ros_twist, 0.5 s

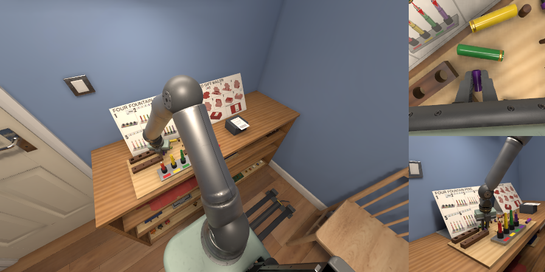R 569 40 28, 26 -15 -95, -52 -86 0, 13. Base. Camera 1 107 689, 59 -37 -71, -53 -85 0

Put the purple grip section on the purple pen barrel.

twist: {linear: {x: -0.029, y: -0.028, z: 0.087}, angular: {x: 0.29, y: 0.23, z: -0.14}}
gripper: {position: 0.009}
cmd_vel: {linear: {x: 0.000, y: 0.000}, angular: {z: 0.000}}
